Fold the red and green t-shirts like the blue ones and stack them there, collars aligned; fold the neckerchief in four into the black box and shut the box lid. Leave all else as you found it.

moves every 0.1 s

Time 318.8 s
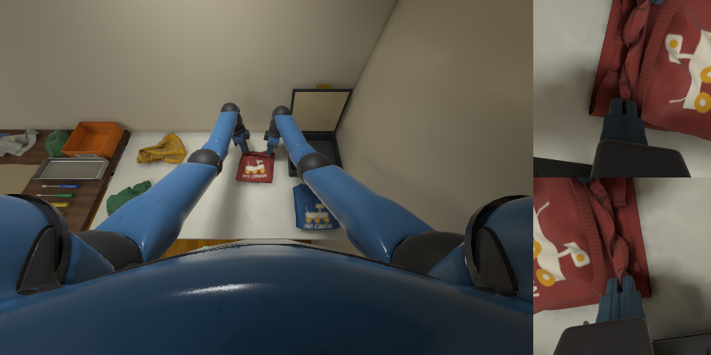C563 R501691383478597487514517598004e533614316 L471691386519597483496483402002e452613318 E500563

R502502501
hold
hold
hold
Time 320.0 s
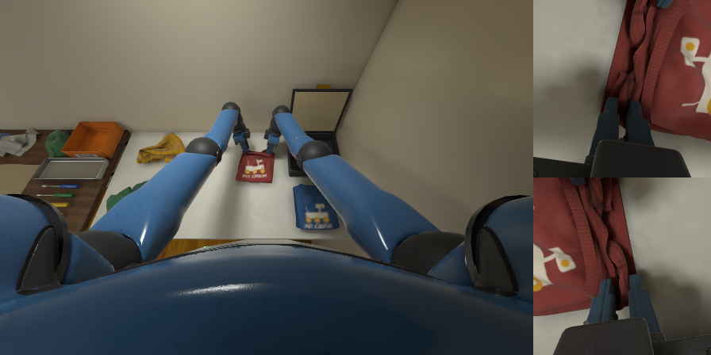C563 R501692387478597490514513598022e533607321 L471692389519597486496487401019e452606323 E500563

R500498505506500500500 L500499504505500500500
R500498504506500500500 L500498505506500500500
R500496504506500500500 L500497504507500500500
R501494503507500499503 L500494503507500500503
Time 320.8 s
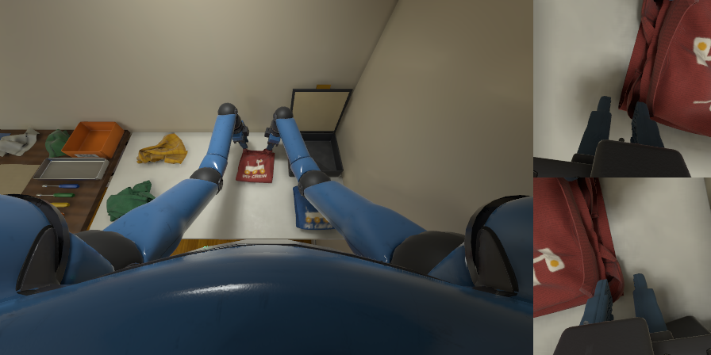C563 R502684391478597513514490599028e535625307 L470684393520598509496510401028e451625309 E500563

R501485502508500500500 L498485502509500500500
R501486502507500500500 L498486502508500500500
R502489501505500500500 L499490501505500500500
R501493501504500500500 L499493501503500500500
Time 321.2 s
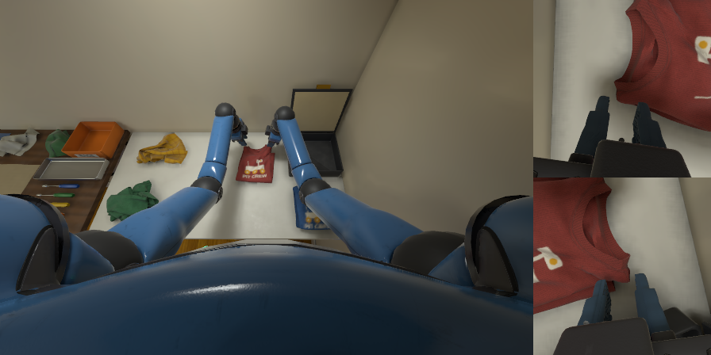C563 R502679391478595522514481597028e537629302 L470679393520596519496520402028e450630303 E500563

R501497500
R500499500 L500499500500500500503
hold
hold
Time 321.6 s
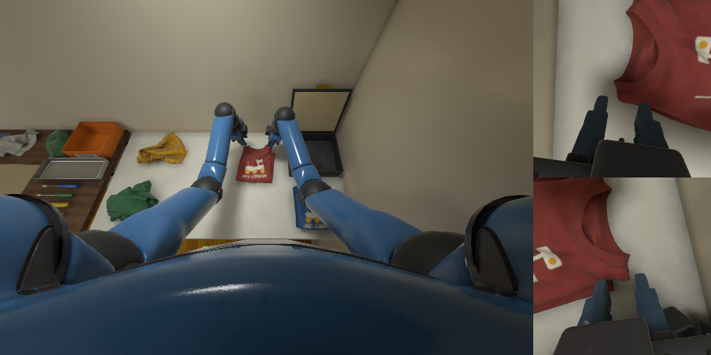C563 R502679391478595523514480597028e537630301 L470679393520596519496520402031e450630303 E500563

hold
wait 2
B495499500
B482498500
B467496500
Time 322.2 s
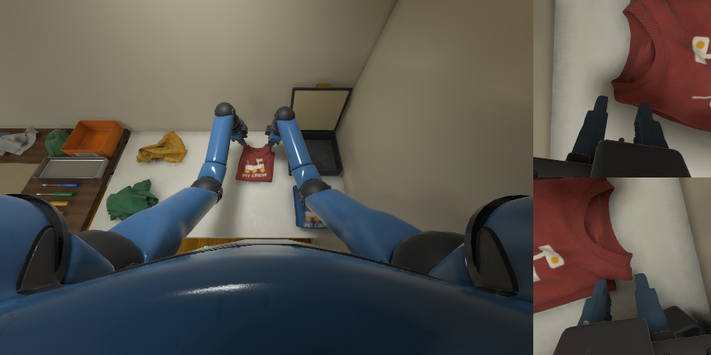C564 R502680390478595522514480597028e537630299 L470680392520596519496520402031e450630301 E500563

B455494500
B448493500
B446493500
B449494500
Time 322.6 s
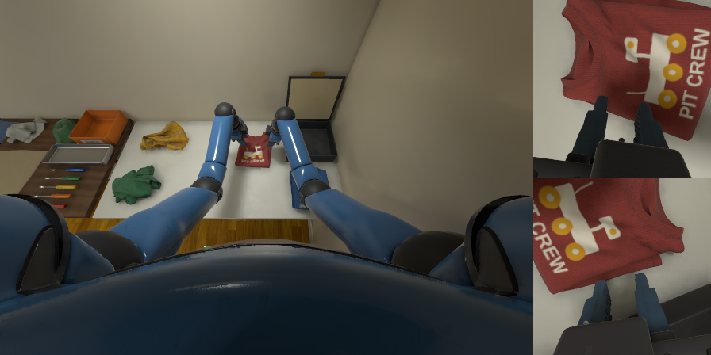C563 R502678392478595523514479597028e537630303 L470678394520596520496521402031e450630304 E500563

B458495500
B471496500
B485498500
hold
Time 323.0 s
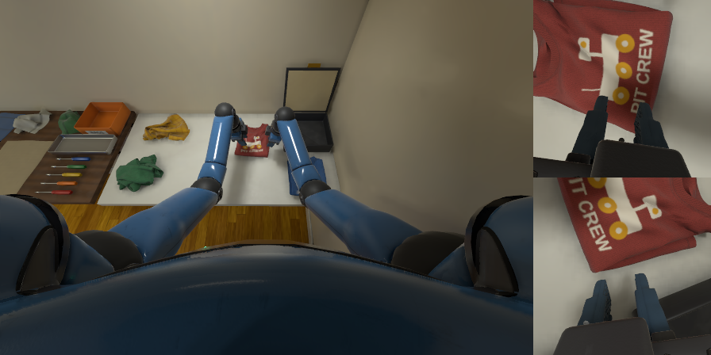C563 R502678392478595524514479597028e537630303 L470678394520596520496521402031e450630305 E500563

hold
hold
hold
hold
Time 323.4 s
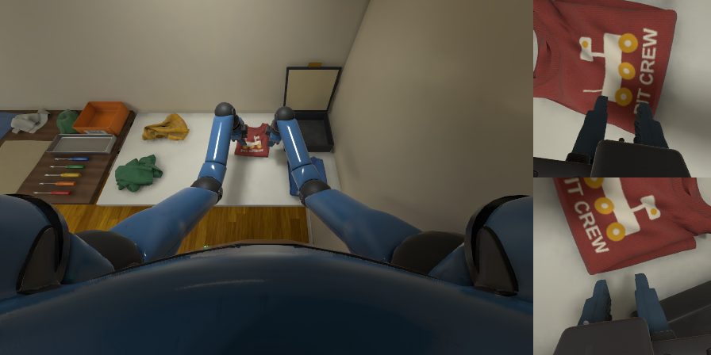C563 R502679391478595523514480597028e537630300 L470679393520596519496520402031e450630302 E500563

hold
hold
hold
R499501500501500499503 L499501500501500500500
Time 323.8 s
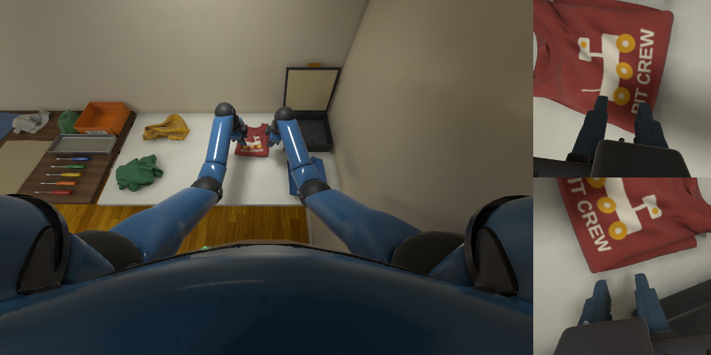C563 R502679391478595523514480597028e537630301 L470679394520596519496520402031e450630303 E500563

R498501498502500497506 L498501498502500500503
R497502495503501495500 L496502495504500500500
R495503493504501493508 L494503493505500500505
R494504492506501491500 L493504492507500500500
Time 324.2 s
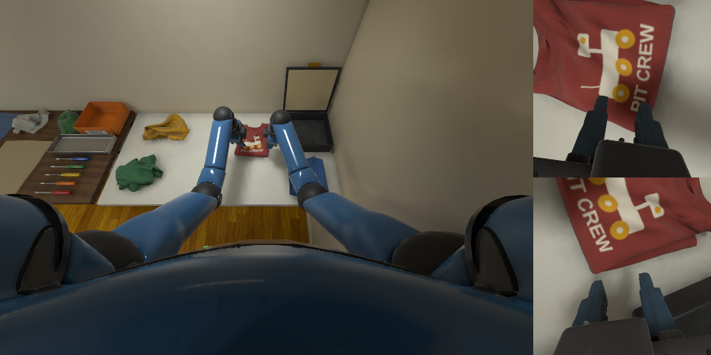C563 R501680390485595527513474596036e535632298 L468680392520595524496526403031e449633298 E500563

R493505493507502489500 L492506492508501500507
R493507492507502488500 L491507491508501500500
R492507491507502488504 L491507492508500500500
R492508491507502489500 L492507492508500500500
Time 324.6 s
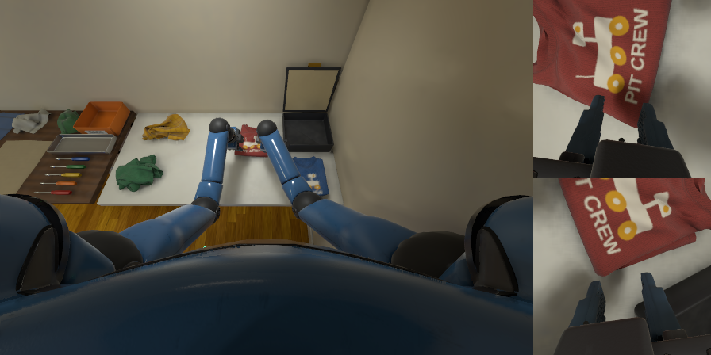C563 R498683386503593538510462592040e531635292 L464683388520591536495537407038e447640288 E500563

R493508491507501489500 L492508492508500500504
R494508493506501490500 L493508492507500500500
R495508494505501492504 L494508494506500500500
R496508496504501494500 L496508496505501500500
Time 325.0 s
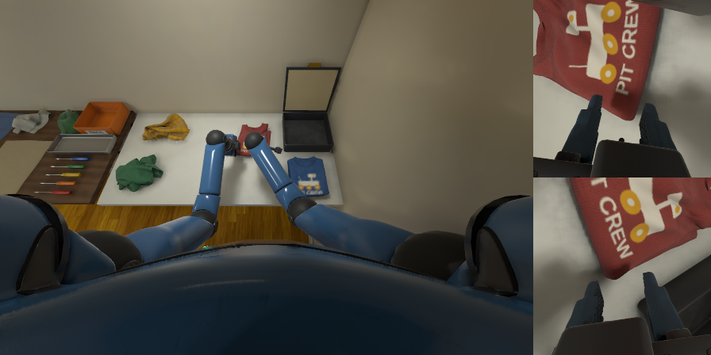C563 R495686383517587546506453588044e527636288 L461686385520587545495547412042e446644279 E500563

R498509497503501496500 L497509497503501500500
R499509499 L499509499
R500510501 L500510502500500500503
R500511504 L500511504
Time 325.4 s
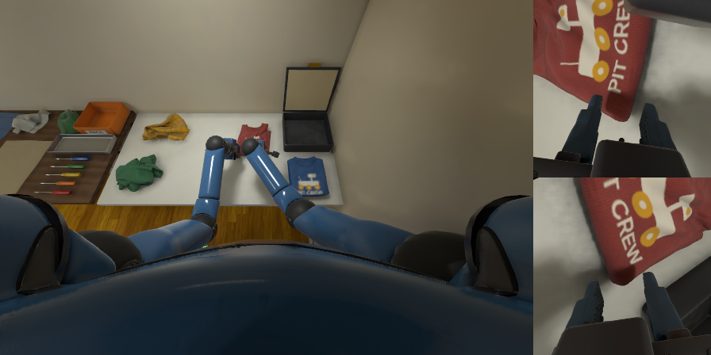C563 R494690383520585548505450587044e526636287 L460690385520586547494549413042e446645277 E500563

R500512505 L500512505
R501511505 L500512505
R500510505 L500511504
R500508504 L500507504
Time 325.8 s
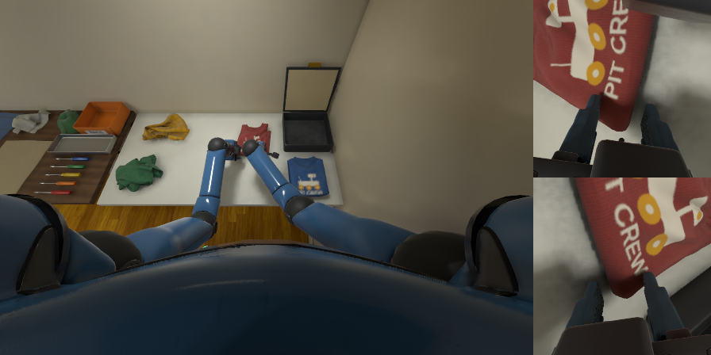C563 R494696385520585548505450587044e525634290 L460696387520586547494549413045e446644279 E500563

R500505502 L500504503
R500502501 L500502501
hold
hold
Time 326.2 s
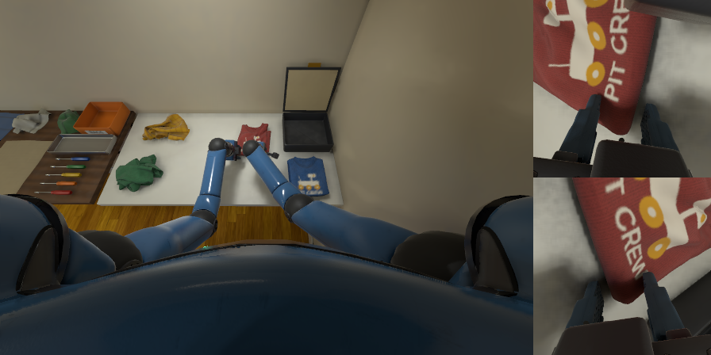C563 R494697386520585548505450587044e524634291 L460697388520586547494549413045e446644280 E500563

hold
R500501500500500500493 L500501500500500500493
R500502500500500500487 L500502499500500500486
R500503499 L500503499
R499502500500500500491 L500502500500500500487
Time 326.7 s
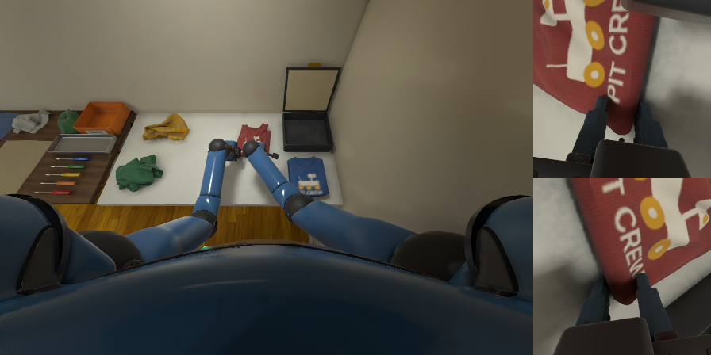C563 R494698385520585548505450587026e525634291 L460698387520586547494549413025e446644280 E500563

R499501499 L500501500
R500501499500500500490 L500501499500500500492
R500501498500500500490 L500501499
R500501499500500500496 L500501499500500500494
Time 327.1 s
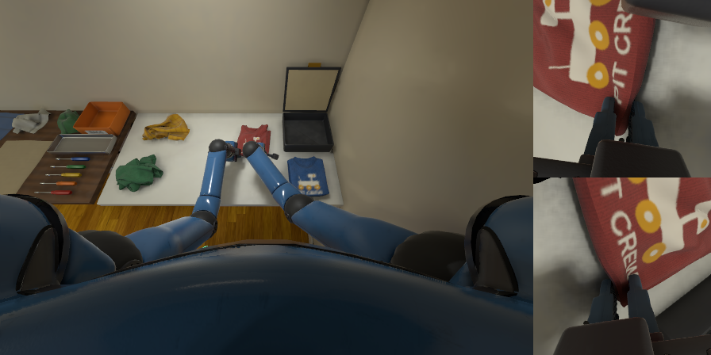C563 R494698385520585548505450587013e524634290 L460698387520586547494549413012e446644280 E500563

R500502499 L500502499
R500502499500500500495 L499502499500500500495
R500502499
R500503499500500500495 L500503499
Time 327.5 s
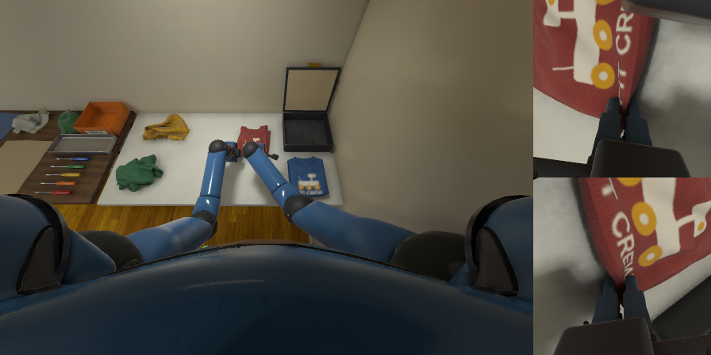C563 R494698385520585549505450586008e524634290 L460699387520586548494550413009e446644279 E500563

R500503501500500500495 L500503501
R501503501 L500502502
hold
hold
hold
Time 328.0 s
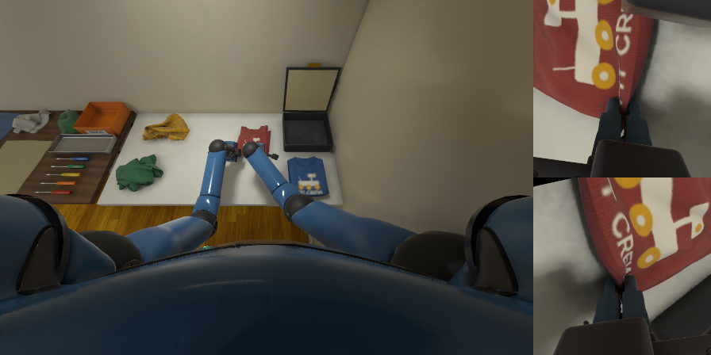C563 R494698386520585549505449586007e524634291 L460699388520585548494550413008e446644280 E500563

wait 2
R501501501 L500500501
R501498502 L500497502500499500500
R501493503 L500492504
R501488505 L500487505
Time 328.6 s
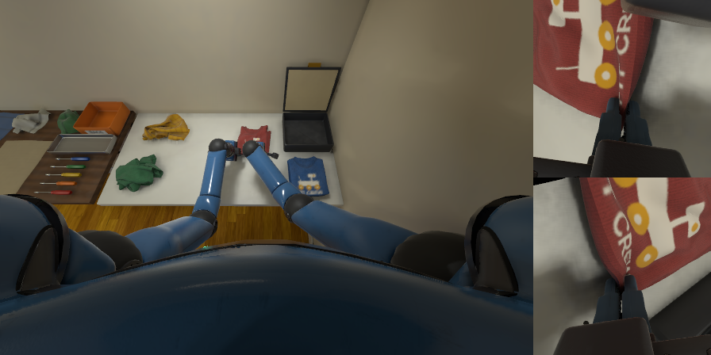C563 R494697386520585548505450586007e524634291 L460697388520585548495550413008e446644280 E500563

R501482506 L501482506
R500478507501500500500 L501479506501500500500
R500476507 L501476507
R501476508 L500475508
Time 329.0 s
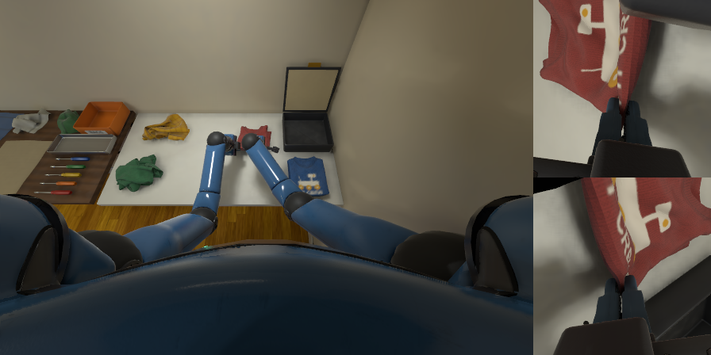C563 R494688389520585549505449586007e524633292 L460688391520585549495551414008e446643282 E500563

R501476508501500499500 L501475508501500500500
R501476507502500499500 L501476507
R500476507 L501476506501500499500
R500477506501500500500 L501478505502500499500
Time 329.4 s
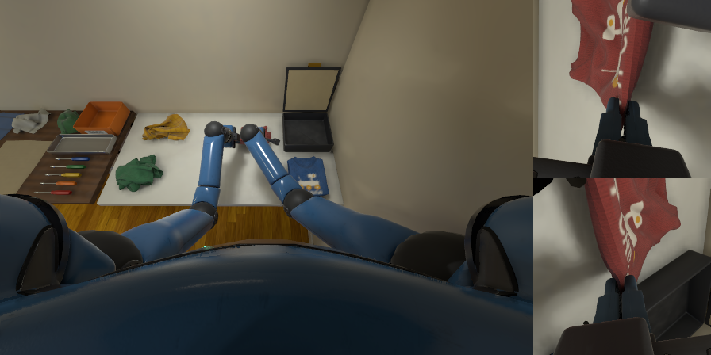C563 R494677392520584550504448585007e524631294 L461677394520584550495552414008e446641286 E500563

R501479505502500500500 L501480505502500500500
R501480505502500500500 L501480505502500500500
R501480505502500500500 L501479505502500500500
R501480505503500500500 L501479505503500500500
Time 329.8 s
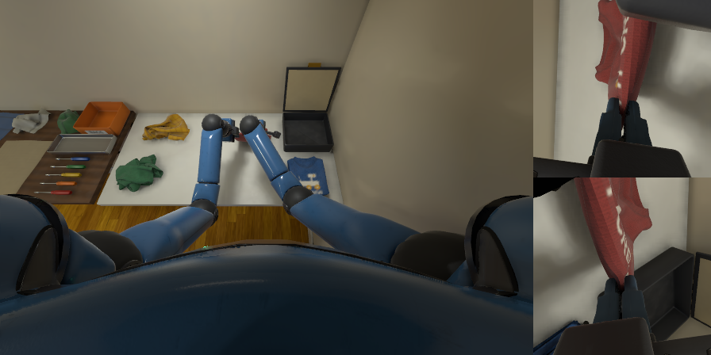C563 R495668395520583552504446584007e523630295 L461668396520583552495554416008e446640288 E500563

R501479505504500499500 L501480504503500500500
R501479505504500499500 L501480504503500500500
R501479505504500500500 L502479504504500500500
R502480504504500500500 L502480504504499500500
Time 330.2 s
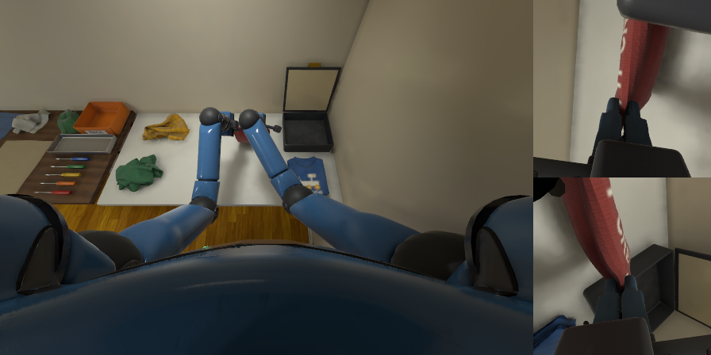C563 R495659397520580557504441581007e523629296 L462659398520580557495558419008e447639290 E500563

R503481503504499500500 L502481503504499499500
R503482503503499500500 L503482503504500499500
R503484502503500500500 L503484502503500500500
R503484501503500499500 L503484501503499500500
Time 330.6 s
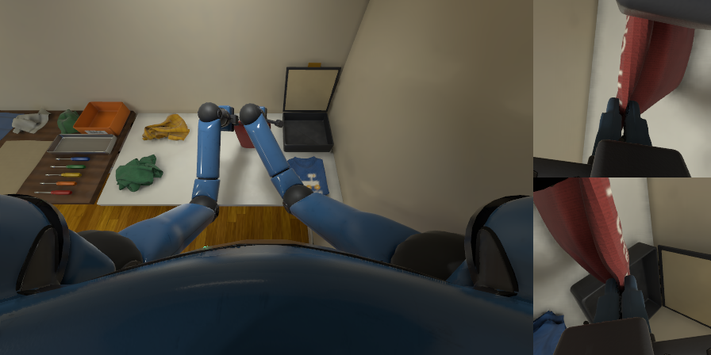C563 R496651398520577561503437578007e523629296 L463651400520577561497563422008e447638291 E500563

R504485498503499499500 L504485498503499500500
R505486496503499500500 L505486495503500500500
R508486492503499500500 L508486491502499500500
R511486489503499500500 L510485488502499500500
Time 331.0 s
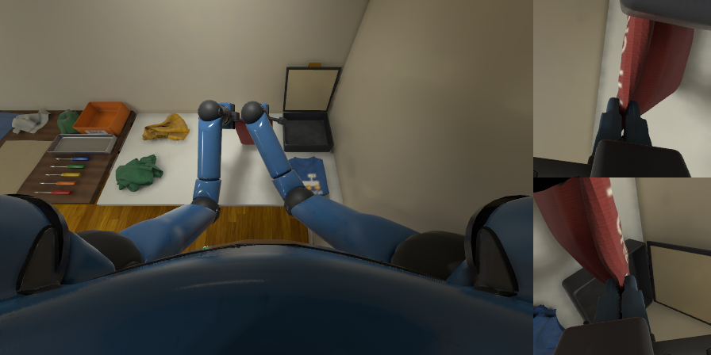C563 R499645396519574564502434575007e525631294 L465645398520574564498566425008e448639290 E500563

R513486487503499500500 L512486485503499500500
R514486485 L514487484503499500500
R516488484502500500500 L516488483502499500500
R517489484503499500500 L517488483502499500500
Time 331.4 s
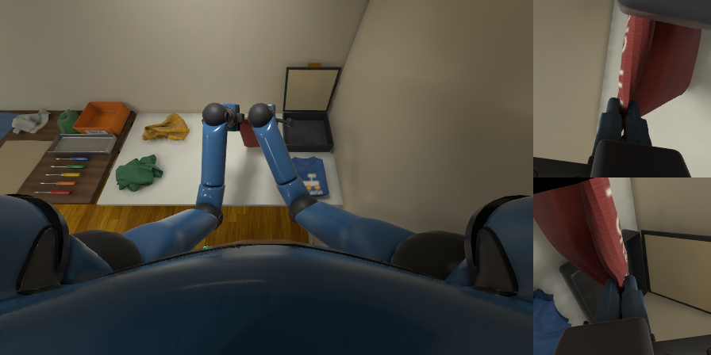C563 R505639390518572567501432573007e528636289 L471639391518572567499568427008e451641285 E500563

R517490485 L517490483502499500500
R518492486501500499500 L518492485
R518495488501500499500 L518495488501500500500
R518497491 L518497490
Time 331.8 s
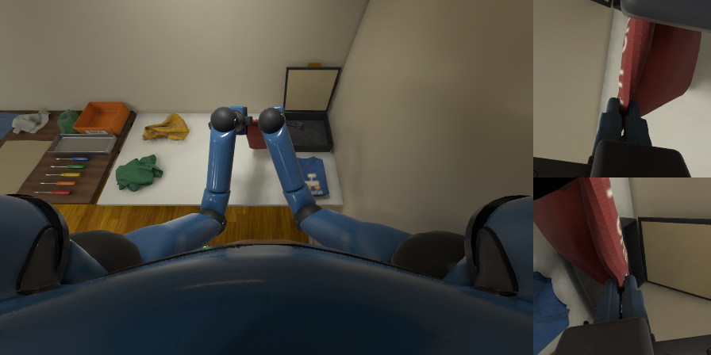C563 R513636384518570569500430571007e533639285 L479636384518570569499570429008e453642282 E500563

R519498493 L519498492
R521499494 L521499494
R525500495 L525500495
R527500495 L527499495
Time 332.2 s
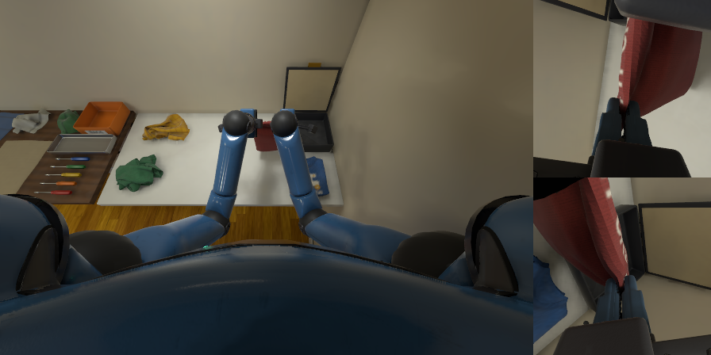C563 R522635381518570569500430571007e537642282 L489636381518570569499570429008e457642281 E500563

R530500495 L530499495
R531499496 L531500495
R533499496 L532500495
R533499496 L533499495
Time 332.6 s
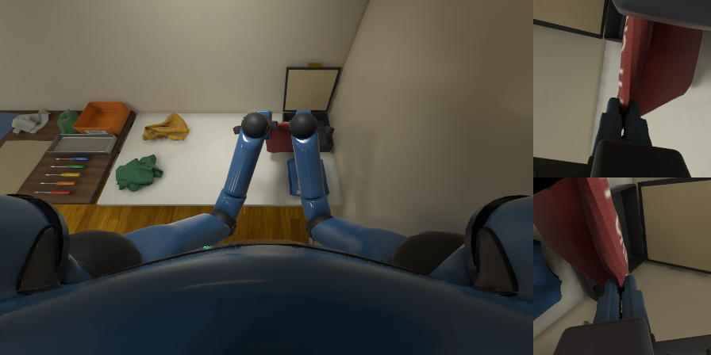C563 R536635379518570569500430571007e543644279 L502635379518570569499570429008e462641281 E500563

R533500496 L533499495
R532500496 L533499496
R531500496 L531500496
R530500496 L529500496
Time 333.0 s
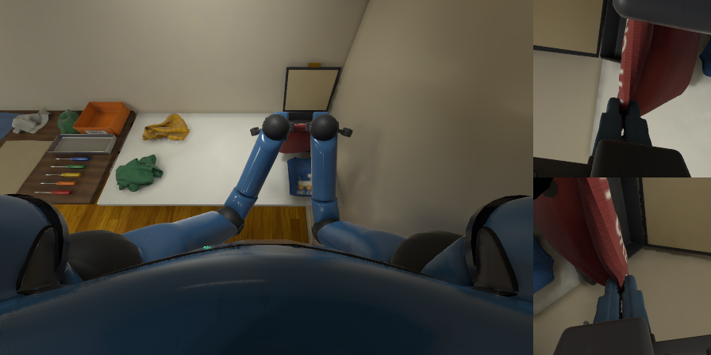C563 R550636378518570569500430571007e548645276 L517636378518570569499570429008e469639282 E500563

R527499497 L527499497
R524499498 L524499497
R520499498 L520499498
R516499498 L516500498
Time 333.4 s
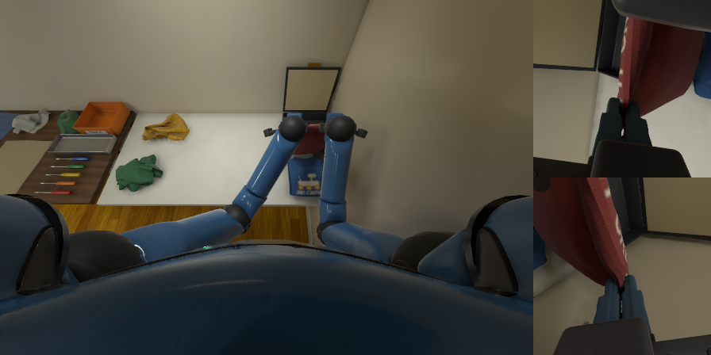C563 R561635377518570569500430571007e552646275 L527635377518570569499570429008e475637283 E500563

R512500499 L512499499
R507500499 L507499499
R503500499 L503500499
R501499500
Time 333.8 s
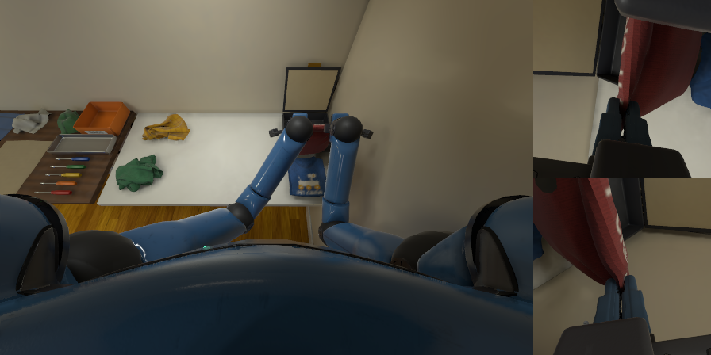C563 R565635376518570569500430571007e553646275 L531635376518570569499570429008e476636284 E500563

hold
hold
hold
hold
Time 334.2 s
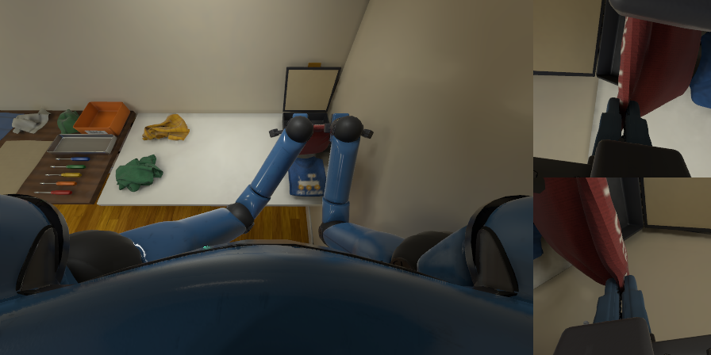C563 R565635377518570569500430571007e553646275 L531635376518570569499570429008e476636284 E500563

hold
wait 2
L500499500
hold
hold
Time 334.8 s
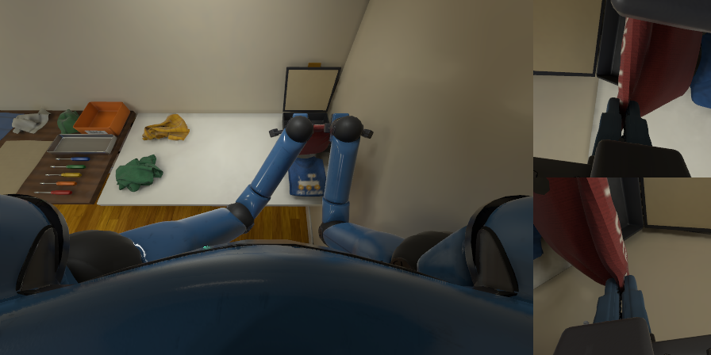C563 R565635377518570569500430571007e553646275 L531635376518570569499570429008e477636284 E500563

hold
hold
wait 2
R500501499 L499501500
R499504499 L499504499
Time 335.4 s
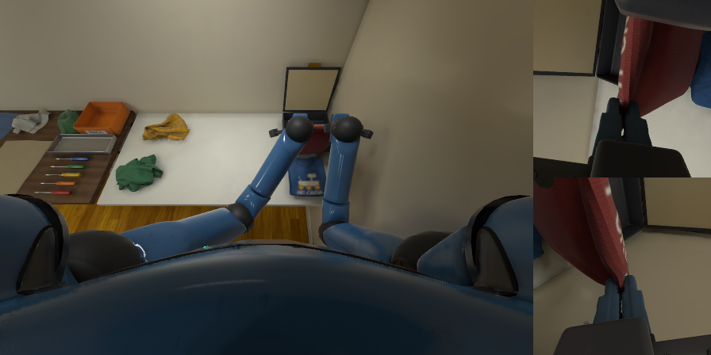C563 R565636376518570569500430571007e553646275 L531636376518570569499570429008e476636284 E500563

R499506499 L499507498
R499508498 L499508498
R499510497 L499510498499500500500
R499512497499500500500 L499511497
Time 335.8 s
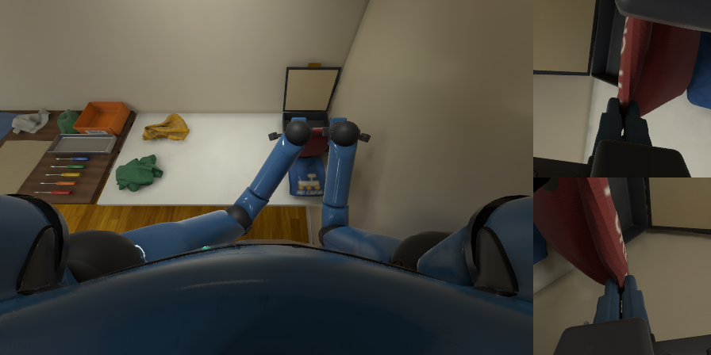C563 R564640376518570569500430571007e553647272 L531640376518571568499569428008e475637282 E500563

R500512497 L500511497
R500510497 L500511496
R500509496500500500500 L500510495499500500500
R500509494 L500508494
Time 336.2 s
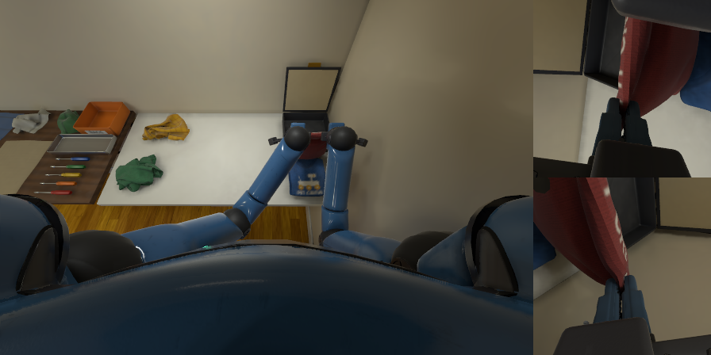C563 R564645374518571568500431572007e553647268 L531645374518572567499569427008e474638280 E500563

R500509492499500500500 L500509493
R500508491 L499509491
R500508490 L499508490499500500500
R500508489 L500507489
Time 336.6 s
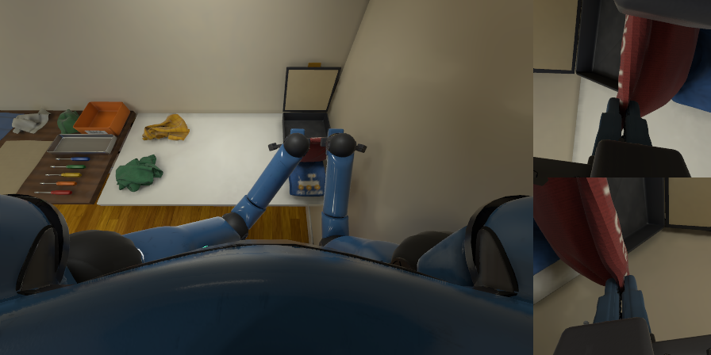C563 R564649370518572567500432573007e553649263 L531649370518572567499568427008e472640277 E500563

R500508488499500500500 L500507488
R500506488 L500506488
R500505487 L500506487499500500500
R500505486 L500506486
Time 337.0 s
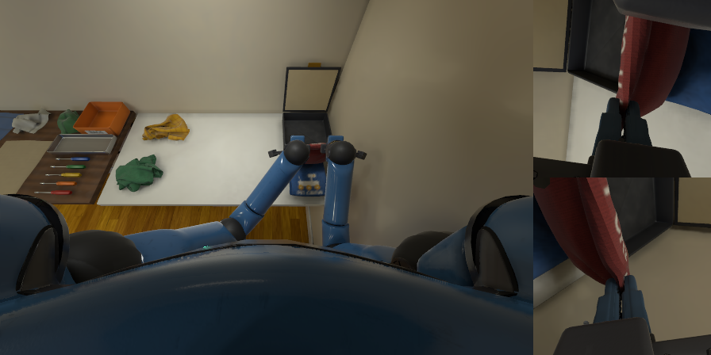C563 R565652364518572567500432574007e553650257 L531652364518573566499567426008e470642273 E500563

R500505485499500500500 L499505485
R500505485 L499505484
R499506485 L500506485499500500500
R499507485 L500507485
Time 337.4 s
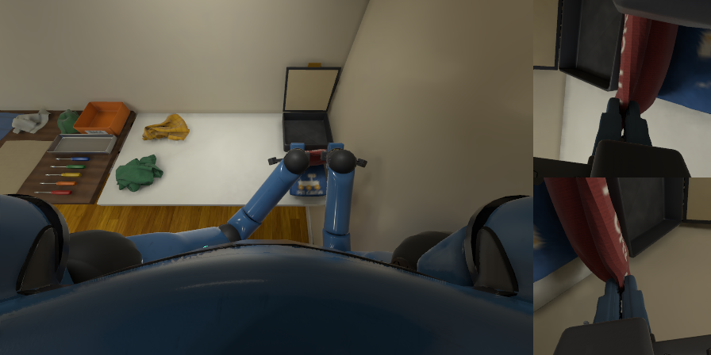C563 R564654358518573566500433574007e552650250 L531654358518574565499567425008e468644269 E500563

R500509485499500500500 L500508485499500500500
R500510484 L500510484
R500512483499500500500 L500512483499500500500
R500513482498500500500 L499513483498500500500
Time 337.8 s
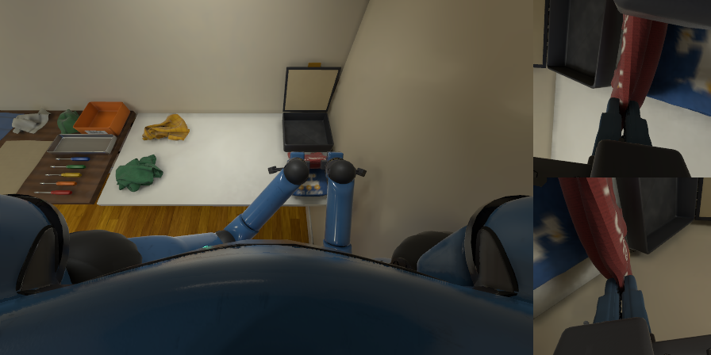C563 R564659351518574564500434575007e552650242 L530659350518575564499565424008e465646264 E500563

R500512484 L500512484
R500511486499500500500 L500512486499500500500
R500509489 L500509489
R500506493 L500506493499500500500
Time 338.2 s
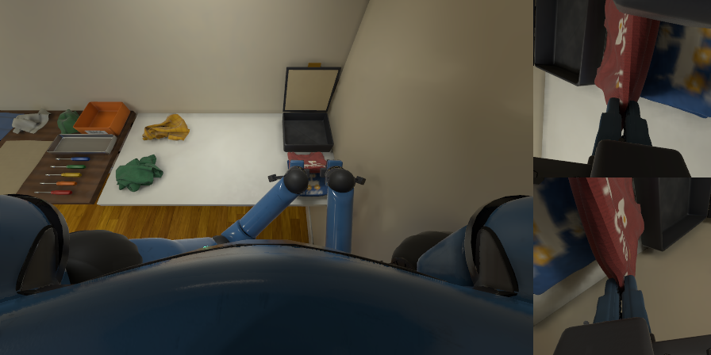C563 R564664345518575563500435576007e552649234 L531664345518576563499564423008e462647261 E500563

R500503497 L499503497
R500501499
L500499500
hold
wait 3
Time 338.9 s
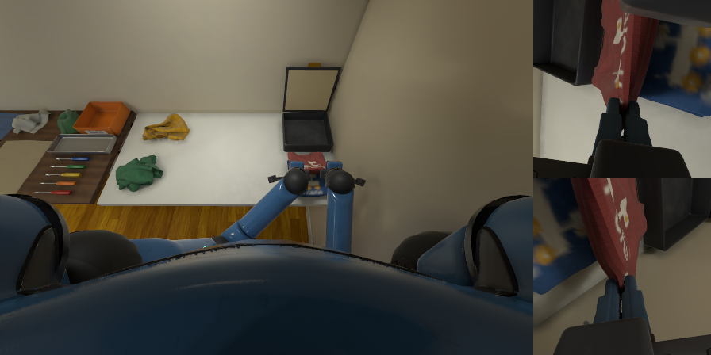C563 R564664344518575563500436576007e552649233 L530664344518576563499564423008e462647260 E500563

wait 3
R500500500 L500500500
L500501500
R500500500e500494499 Le498494498
Re500488496 Le496489497
Re500484495 Le496486496
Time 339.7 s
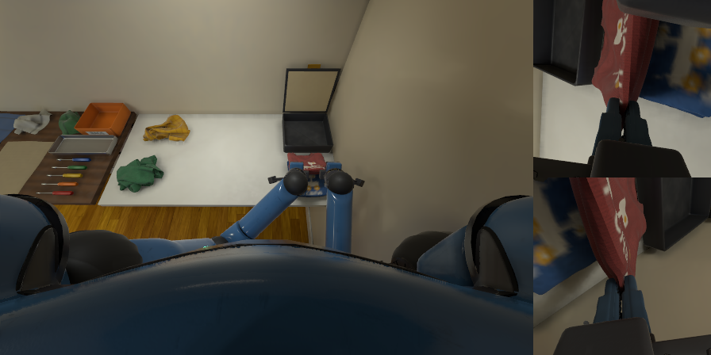C563 R564667345518575563501436576007e552649232 L531667344518576563499564423008e461648259 E500563

R500501499e500482494 Le496485496
Re500481495 Le496483496
Re500480495 Le496482496
Re500481496 Le496482497
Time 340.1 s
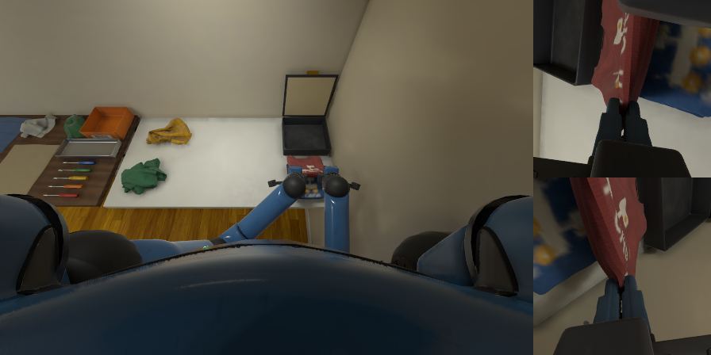C563 R565675345518575563501436577007e552649230 L530675344518576563499564423008e460648258 E500563

Re500482497 Le497484497
R500499500e500485498 L500499499e498486498
R500499500500499500500e500489499 Le498489498
R500499500e500493499
